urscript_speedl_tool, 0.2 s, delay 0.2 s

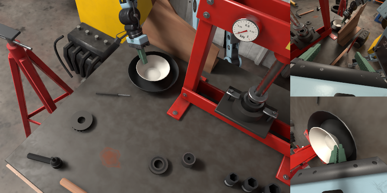R 8 896 760, 31 83 -47, -52 56 64, 2. L 588 622 758, -82 57 -6, 0 11 99, 110. Camera 947, 1 84 54, 100 -1 0

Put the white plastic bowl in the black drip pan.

speedl(in_tool([-0.001, 0.007, 0.013, 0.00, 0.00, 0.00]), a=5) # right
rq_move(255) # right
speedl(in_tool([0.000, 0.000, 0.000, 0.00, 0.00, 0.00]), a=5) # left
rq_move(0) # left
